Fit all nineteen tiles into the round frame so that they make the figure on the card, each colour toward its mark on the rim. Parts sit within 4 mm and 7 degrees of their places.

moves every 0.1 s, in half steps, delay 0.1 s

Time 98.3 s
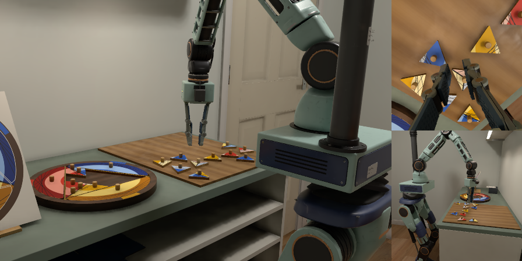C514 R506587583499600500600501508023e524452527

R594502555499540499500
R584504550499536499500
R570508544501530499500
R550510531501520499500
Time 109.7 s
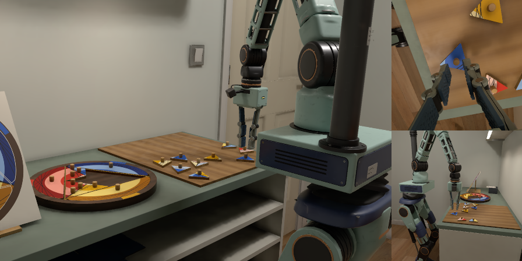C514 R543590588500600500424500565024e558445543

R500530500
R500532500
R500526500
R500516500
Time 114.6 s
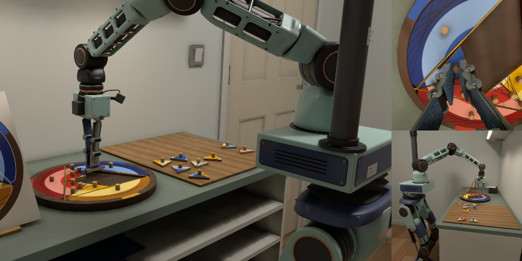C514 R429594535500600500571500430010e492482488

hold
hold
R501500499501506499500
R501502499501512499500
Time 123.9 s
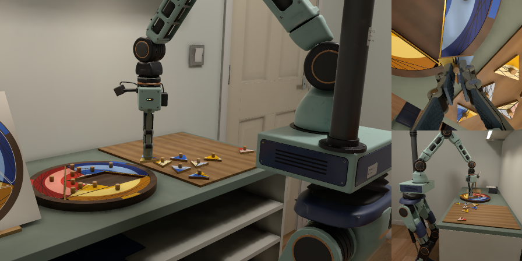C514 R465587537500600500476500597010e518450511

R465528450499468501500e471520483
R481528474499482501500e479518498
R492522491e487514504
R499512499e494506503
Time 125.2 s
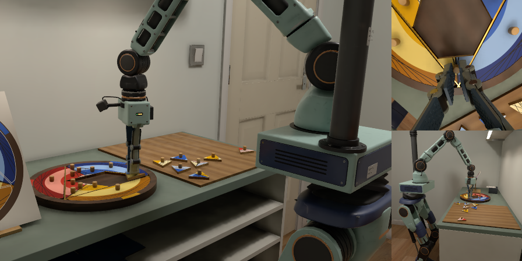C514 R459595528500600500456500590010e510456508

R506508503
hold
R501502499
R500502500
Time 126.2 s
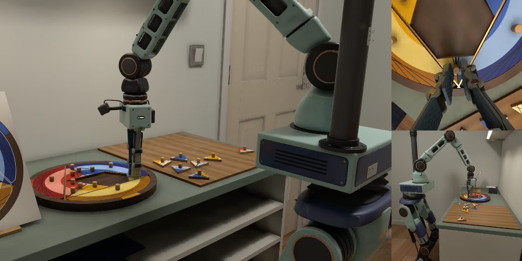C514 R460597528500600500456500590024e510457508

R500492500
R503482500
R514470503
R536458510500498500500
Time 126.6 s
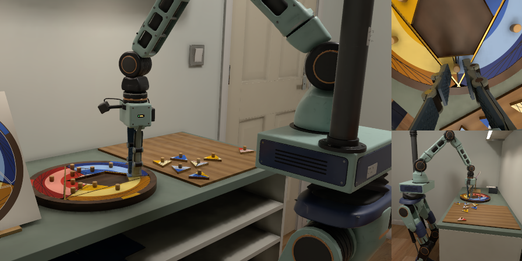C514 R460595528500600500456500590023e511456508

R560462518
R582476525500498500500
R595490527500496500500
R598496527
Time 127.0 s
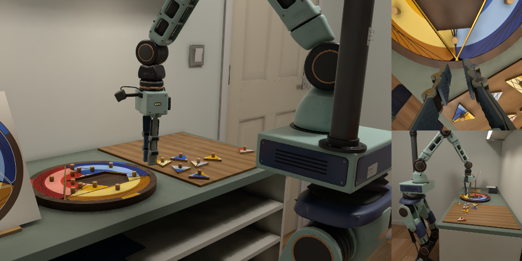C514 R475588532499600500454500589023e524446510

R596500528500496497500
R594502528500496497500
R582504525
R569506519501498499500
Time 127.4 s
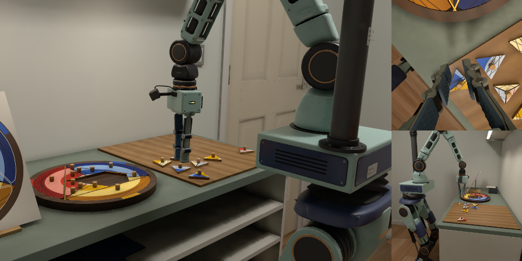C514 R496588538500600500452500588023e535441514

R546510512
R525514507
R511512503
hold
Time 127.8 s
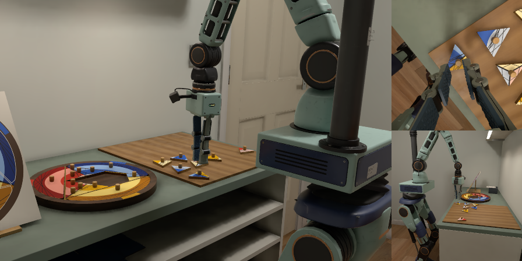C514 R505590540500600500451499587023e536441516

hold
R500500500
hold
R499506501
R497516503
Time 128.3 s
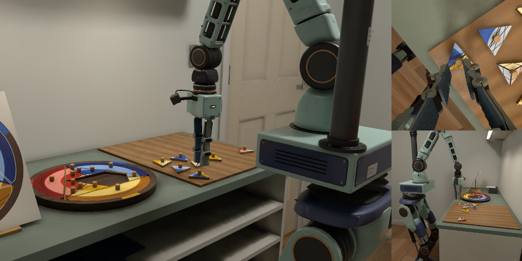C514 R505590540500600501451500587023e535441517

R496524504
R497530503
R499530501
R501520501
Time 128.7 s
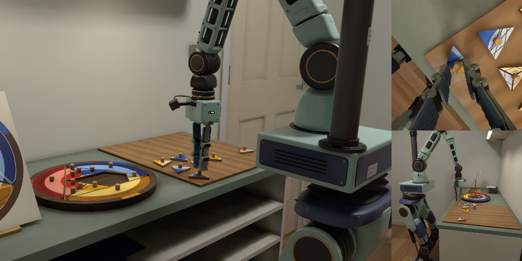C514 R505595541500600500451500587023e531444519

R501510501
hold
hold
R500500500500500500483
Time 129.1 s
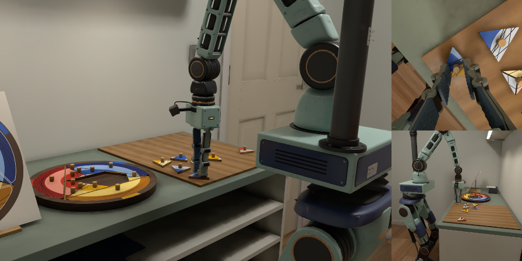C514 R505598541500600500451500587023e529446521

hold
hold
hold
hold
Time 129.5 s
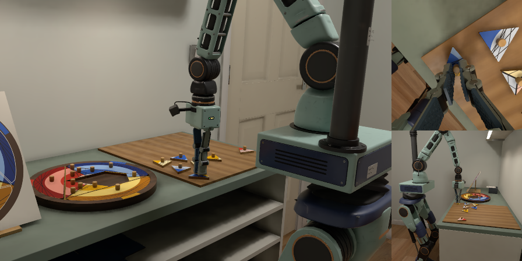C514 R505598541500600500451500587011e529446521

R500500500500500500496
hold
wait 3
R499486499
R496470498500502500500
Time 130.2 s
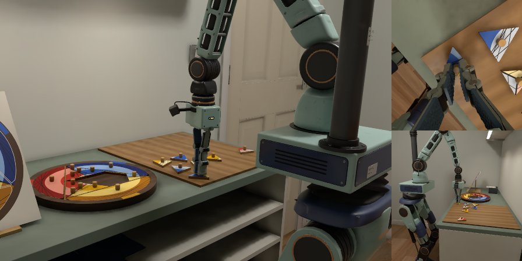C514 R505598541500600500451500587010e529446521

R482458492499518501500
R462454488499536501500
R450464486499552499500
R444478483499566499500
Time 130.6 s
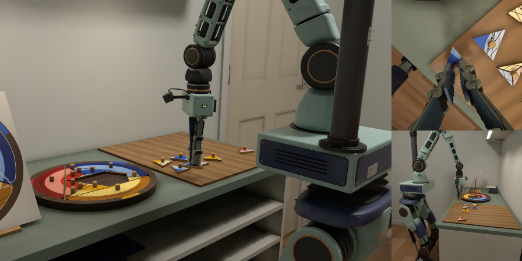C514 R499589540499600500469500595010e534442515

R443490482500570500500
R443496482500572500500
R441498483500572500500e459516461
R443500485500570500500e462518462
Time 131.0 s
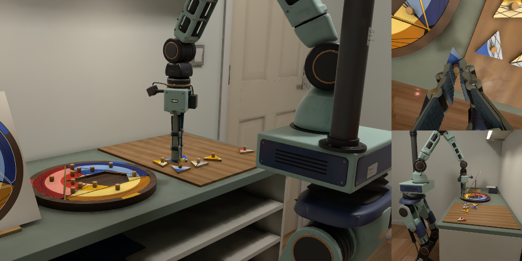C514 R486587536501600500523500597010e527443507

R443500482500570503500e465520464
R443500482500572503500e468522465
R443500482500572500500e466524466
R441500483500570500500e465526464
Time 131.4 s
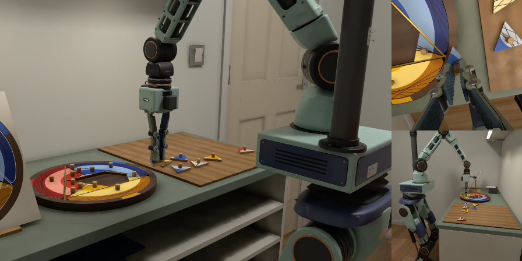C514 R474586532500600500570500571010e519448499

R441502483501572501500
R444504483500572500500
R444508483499570501500
R445512485500566503500
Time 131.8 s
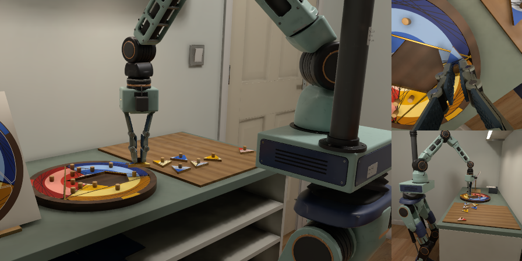C514 R459587528501600500598499518010e509456489

R452518487501556501500
R462524488500540500500
R478526493499522501500
R490522498
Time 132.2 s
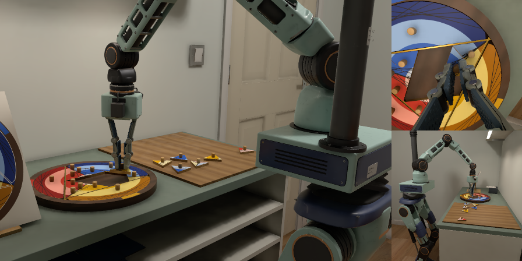C514 R451592526501600500599499486010e503464485

R497512500
hold
hold
hold
R501502499501500499500
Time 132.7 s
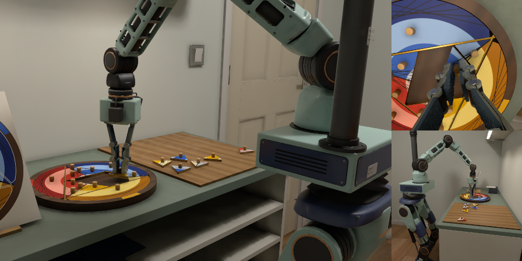C514 R451594526500600499599500486010e502464486

R502504496
R500508497
R500512500
R501512501
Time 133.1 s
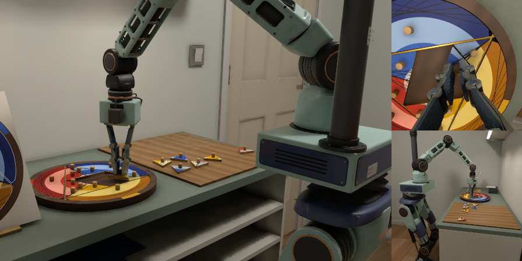C514 R451595525501600500599499486010e501465485

R503508500
R503504500
hold
hold
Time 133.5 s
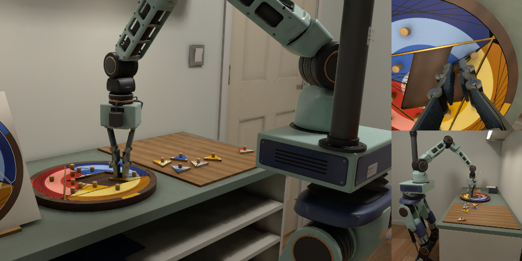C514 R451597525501600500599499486010e501466486

R500502500500500500513
hold
hold
hold
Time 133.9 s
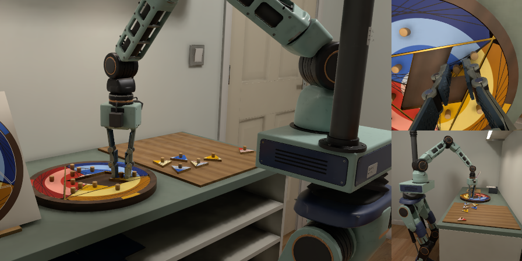C514 R451597525501600500599499486023e501466486

R500492500
R501478501
R512466513500504500500
R533458533500510500500
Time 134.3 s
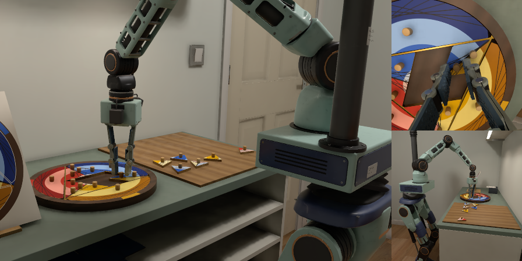C514 R452593526501600500599500485023e503463486

R556464552500518500500
R571478565500522500500e524472527
R579490574500526500500e518480532
R579498577499528499500
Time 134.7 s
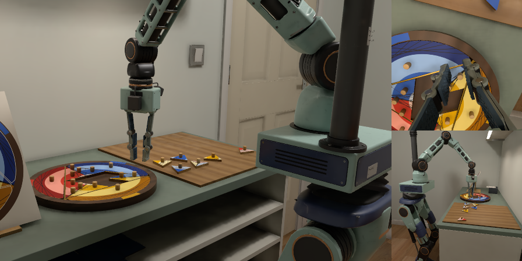C514 R465587538500600500596500472023e508457490

R579500577499526499500
R580500576501526499500
R580500576501528499500
R580500576500528500500
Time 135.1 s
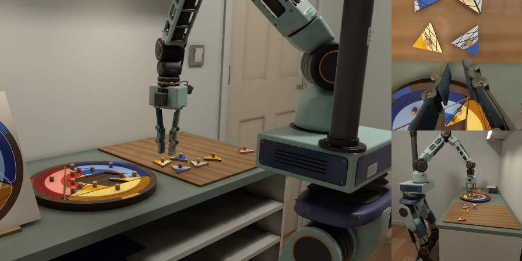C514 R482587554500600500588500452023e511454499

R577500576500526500500
R580500576501526499500
R579500574501526499500e505506544
R577502573500526500500e504510545
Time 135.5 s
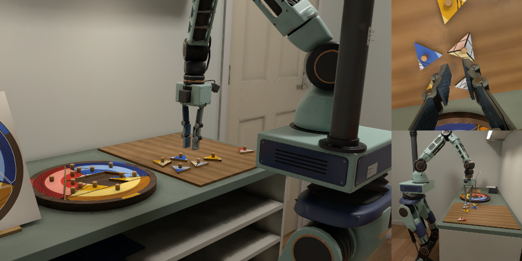C514 R502587573500600500575500433023e515453513

R569504567501524499500e506512548
R557506556501520499500e507512543
R541510539501512499500e503512533
R523514522e498510521
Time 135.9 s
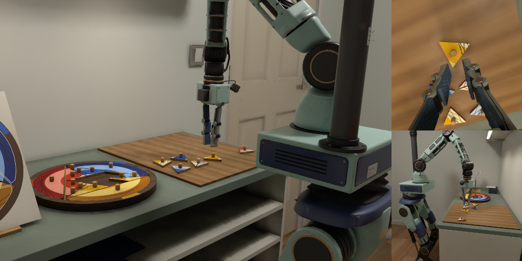C514 R515588584500600500564500423023e516455521

R508512509500502500500
R503504503
hold
hold
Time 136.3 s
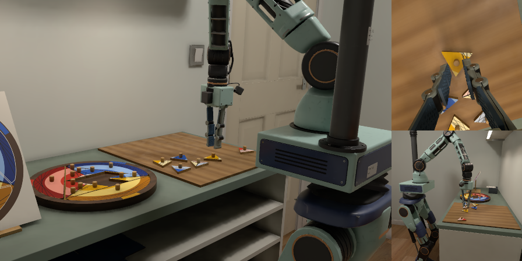C514 R517590586500600500563500423023e516457525

hold
R500512500
R500522500
R499530501
